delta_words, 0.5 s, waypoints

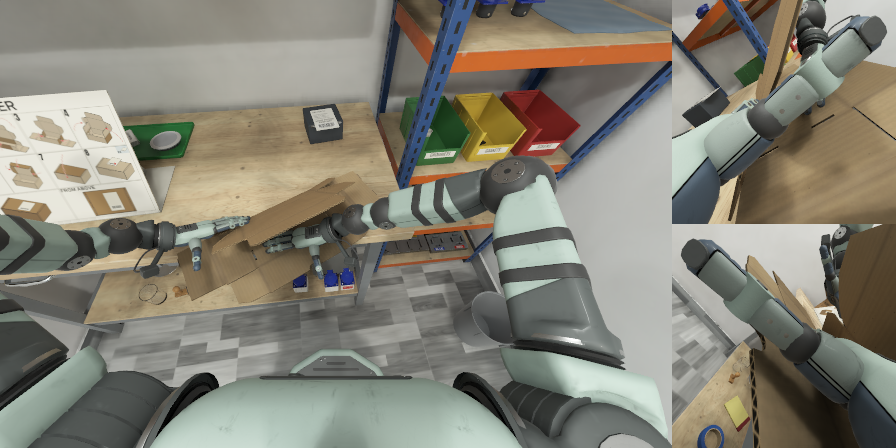R -100 581 294, -34 94 -1, -94 -34 -7, 81, tips 103 1 26, 23 121 81, 5 130 84, -14 122 81. L -276 533 281, 39 92 -8, -71 25 -66, 81, tips 103 -2 27, 26 -126 73, 4 -132 81, -15 -121 82. Base. Head 0 56. Camera 1443, 0 83 56, 100 0 0

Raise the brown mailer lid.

R right 5 down 11 near 1 tipnear 1 tipright 3t500499500i498493507m495490510r497498501 L up 4 away 1 tipnear 3 tipright 3t500501500i491509512m500503504r500500500 B500500500
